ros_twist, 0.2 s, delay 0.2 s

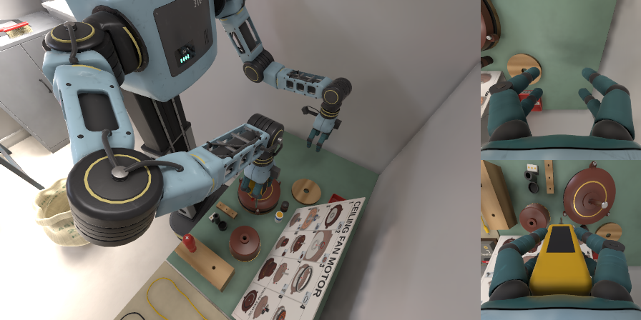R 371 -136 1023, 0 -1 -100, 18 98 -1, 35, tips 19 -25 130, 19 26 131, -19 25 131, -19 -25 131. L 485 188 952, 0 0 -100, 18 98 0, 60, tips 18 38 131, 19 -39 131, -19 -38 131, -19 38 131. Base. Camera 475 -452 1583, -28 54 -79, 90 43 -2

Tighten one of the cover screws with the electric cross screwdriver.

right_twist: {linear: {x: 0.045, y: 0.252, z: -0.050}, angular: {x: 0.00, y: 0.00, z: 0.00}}
right_gripper: {position: 0.020}
right_thumb: {thumb_x: 0.000, thumb_y: 0.000, thumb_z: 0.000}
right_index: {index_x: 0.000, index_y: 0.000, index_z: 0.000}
right_middle: {middle_x: 0.000, middle_y: 0.000, middle_z: 0.000}
right_ring: {ring_x: 0.000, ring_y: 0.000, ring_z: 0.000}
left_twist: {linear: {x: 0.000, y: 0.002, z: -0.001}, angular: {x: 0.00, y: 0.00, z: 0.00}}
left_gripper: {position: 0.060}
left_thumb: {thumb_x: 0.000, thumb_y: 0.000, thumb_z: 0.000}
left_index: {index_x: 0.000, index_y: 0.000, index_z: 0.000}
left_middle: {middle_x: 0.000, middle_y: 0.000, middle_z: 0.000}
left_ring: {ring_x: 0.000, ring_y: 0.000, ring_z: 0.000}
cmd_vel: {linear: {x: 0.000, y: 0.000}, angular: {z: 0.00}}
